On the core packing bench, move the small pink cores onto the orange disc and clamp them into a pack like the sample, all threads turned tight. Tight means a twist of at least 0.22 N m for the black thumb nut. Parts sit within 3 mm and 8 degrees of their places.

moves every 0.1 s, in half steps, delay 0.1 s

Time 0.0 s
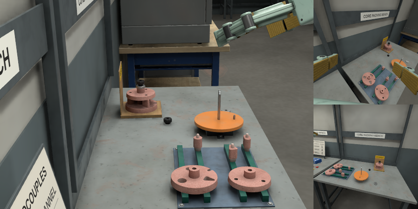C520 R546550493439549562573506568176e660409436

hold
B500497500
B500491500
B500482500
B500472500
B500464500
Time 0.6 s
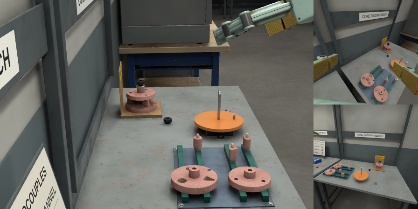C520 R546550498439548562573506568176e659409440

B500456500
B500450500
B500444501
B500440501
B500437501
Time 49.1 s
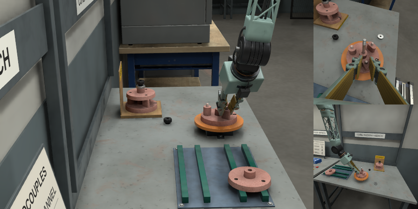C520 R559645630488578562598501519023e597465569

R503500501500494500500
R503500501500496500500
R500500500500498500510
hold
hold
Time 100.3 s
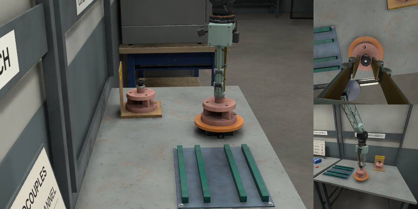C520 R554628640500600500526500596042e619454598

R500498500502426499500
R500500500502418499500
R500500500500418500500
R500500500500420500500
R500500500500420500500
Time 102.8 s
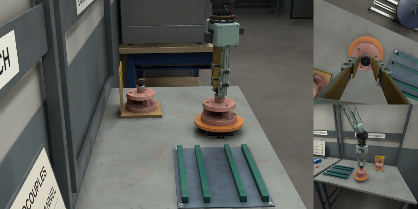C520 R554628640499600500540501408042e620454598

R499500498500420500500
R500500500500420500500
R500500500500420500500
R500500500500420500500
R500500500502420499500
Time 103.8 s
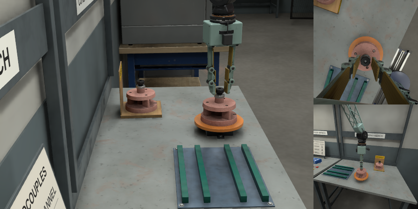C520 R554628640499600501593501536042e620454598

R500500500500478500500
hold
hold
R500500500500500500479
hold
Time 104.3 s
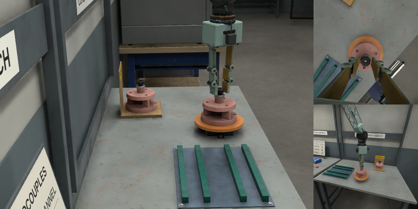C520 R554628640499600500587500550042e620454598

hold
hold
hold
hold
R500500500500508500500
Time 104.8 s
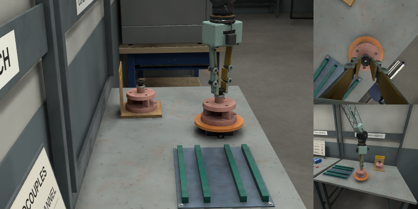C520 R554628640499600500587501550030e620454598

R500500500500538500500
R500500500500568500500
R500500500500580500500
R501500502500582500500
R501500502498580501500
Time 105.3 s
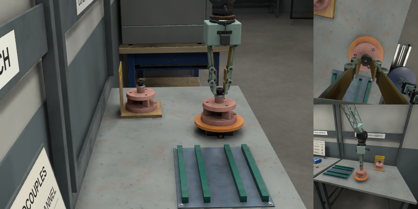C520 R554628640499600501600501501030e619454598

R501500502498580501500
R500500500498580501500
R500500500498580501500
R503500501498580501500
R503500501499582503500
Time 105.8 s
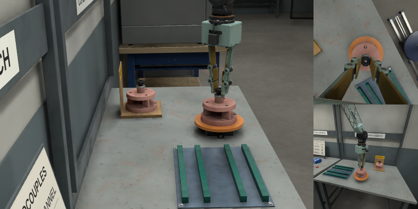C520 R554628640500600501567500426030e619454598

R503500501499582503500
R503500501499580503500
R503500501499580503500
R503500501499580503500
R503500501499580503500
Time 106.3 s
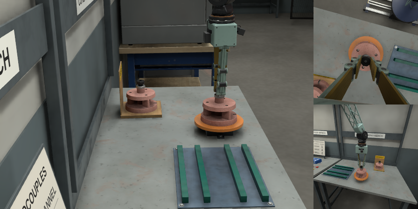C520 R554628640500600501504501400030e619454598

R502500499499582503500
R502500499499580503500
R502500499499580503500
R503500501498580501500
R503500501499580503500
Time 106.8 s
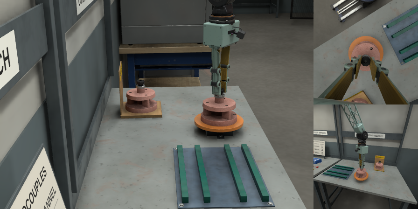C520 R554628640500600501427500431030e619454598

R502500499499580503500
R502500499498582501500
R502500499499582503500
R502500499499580503500
R502500499499580503500
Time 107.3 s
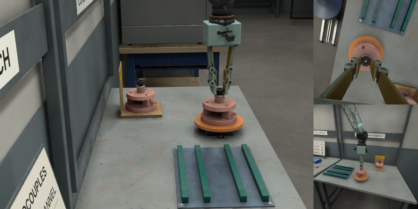C520 R554628640500600501400500501030e619454598

R502500499499582503500
R502500499499580503500
R502500499499580503500
R502500499499580503500
R502500499499580503500
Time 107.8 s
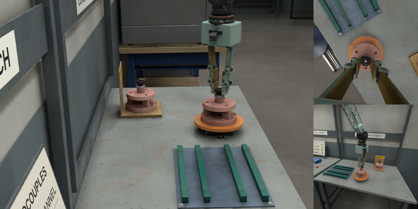C520 R554628640501600500429500571030e619455598

R502500499501582502500
R502500499501580502500
R500500500501580502500
R500500500501580502500
R500500500502576503500
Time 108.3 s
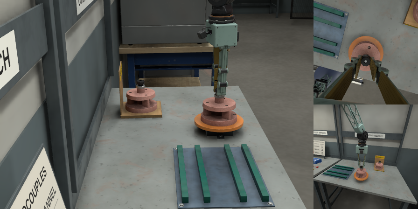C520 R554628640501600500491500600030e619455599

R500500500501556502500
R500500500501534502512
R500500500501514502500
hold
hold
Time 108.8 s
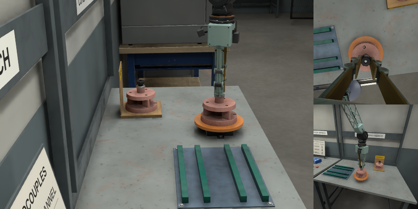C520 R554628640500600500528500596042e619455599

hold
hold
R500500500500492500500
R500500500500464500500
R500500500502434499500
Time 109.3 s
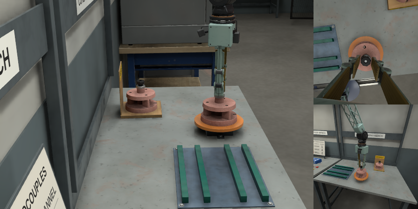C520 R554628640499600500516500599042e619454599

R500500500502420499500
R500500500500420500500
R500500500500420500500
R500500500500420500500
R500498500500420500500
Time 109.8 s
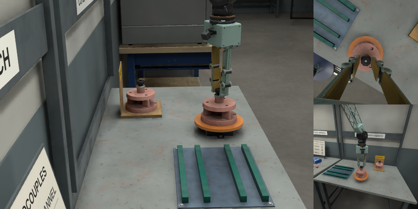C520 R554628640499600501443499582042e619454598

R500498500500420500500
R500500500500420500500
R500502500502420499500
R500500500502420499500
R500500500500420500500
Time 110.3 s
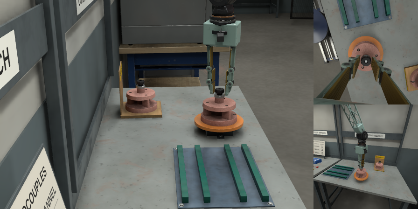C520 R554628640499600501404499527042e619454598

R500500500500420500500
R500500500500420500500
R500500500500420500500
R501500502502420499500
R498500501502420499500
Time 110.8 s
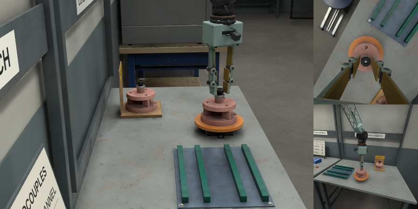C520 R554628640499600501416500446042e620454598

R499500498500420500500
R500500500500420500500
R500500500500420500500
R500500500502420499500
R500500500502422499500
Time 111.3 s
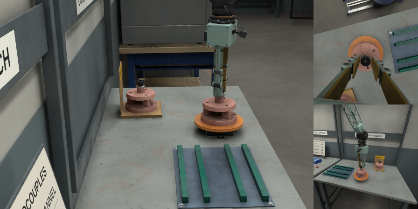C520 R554628640499600500470500405042e620454598

R500500500500422500500
R500500500500420500500
R500500500502420499500
R500500500502420499500
R500500500500420500500
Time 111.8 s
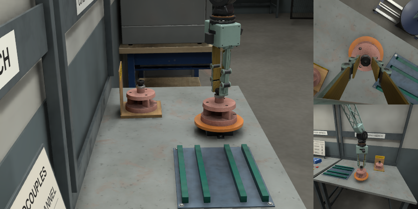C520 R554628640499600501551501414042e619454598

R501500502500420500500
R500500500500420500500
R500500500500426500500
R500500500500446500500
R500500500500468500500
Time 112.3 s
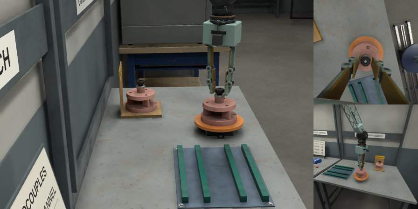C520 R554628640499600500593501463042e620454598

R500500500502486499500
hold
R500500500500500500500
hold
hold
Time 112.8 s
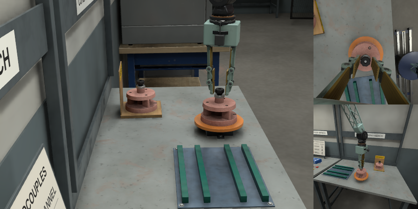C520 R554628640499600501596501472042e619454598

R499500498500500500479
hold
hold
hold
hold
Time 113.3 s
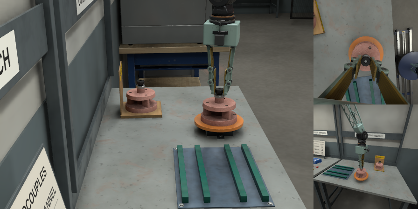C520 R554628640499600501596501473030e619454598

hold
R500500500500508500500
R500500500500538500500
R500500500500568500500
R500500500498578501500
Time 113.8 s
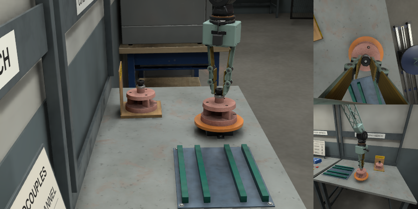C520 R554628640500600501589501454030e619454598

R500500500498580501500
R502500499498580501500
R502500499498580501500
R502500499498582501500
R502500499499580503500
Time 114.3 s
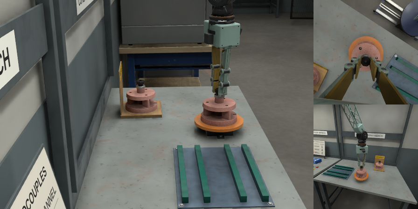C520 R554628640500600501524501403030e619455598

R503500501499580503500
R503500501499580503500
R502500499499580503500
R502500499499580503500
R502500499499580503500
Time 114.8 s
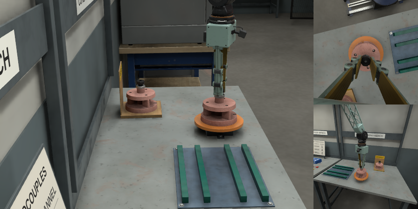C520 R554628640500600501457501410030e619455598

R502500499499580503500
R502500499499580503500
R502500499499582503500
R502500499499582503500
R502500499499580503500
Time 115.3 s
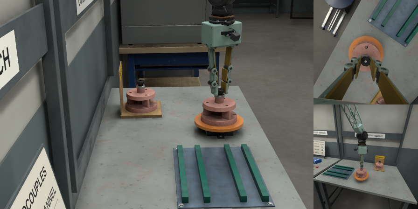C520 R554629640500600501404500473030e619455598

R502500499499580503500
R502500499499580503500
R502500499499578503500
R502500499499570503500
R502500499499560503500
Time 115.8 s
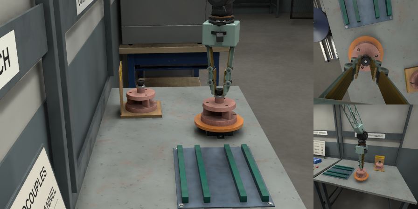C520 R554629640501600500410500544030e619455598

R502500499499554503500
R502500499501548502500
R502500499502540503500
R502500499502532503500
R502500499501520502500
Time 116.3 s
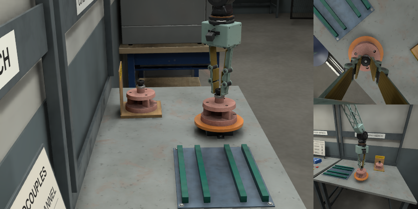C520 R554629640500600500434500575030e619455598

hold
R502500499501504502500
hold
R502500499501504502516
hold
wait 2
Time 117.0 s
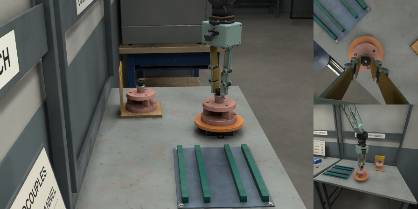C520 R554629640500600500437500578043e619454598

R498496501500500500524
R500476500500500500500
R503452498
R516426491
R526414485
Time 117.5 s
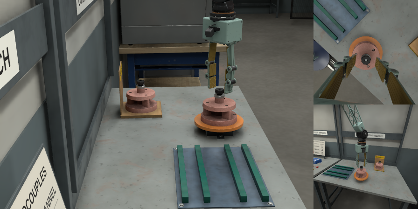C520 R554623640499600501437499578070e622451597

R542416473
R556428465
R558450461
R557468462
R544484472
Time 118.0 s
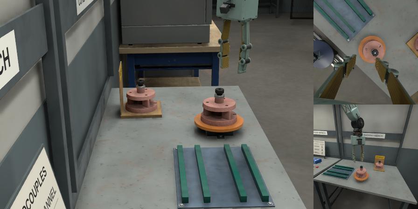C520 R566603633498600502438497578070e636434587

R531492482
R516498491
hold
hold
R500502500
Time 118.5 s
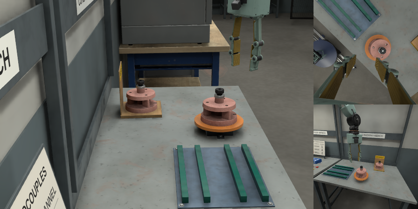C520 R573601628499600501437498578070e641429585

hold
hold
hold
hold
hold
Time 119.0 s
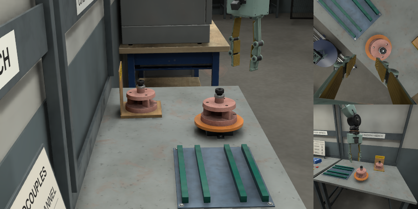C520 R573601628500600501437499578070e641429585

hold
hold
hold
hold
hold
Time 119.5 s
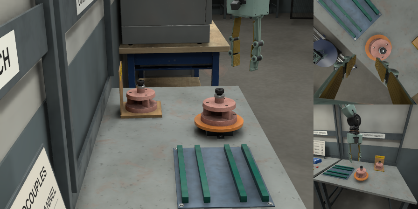C520 R573601628500600501437499578070e641429585

done
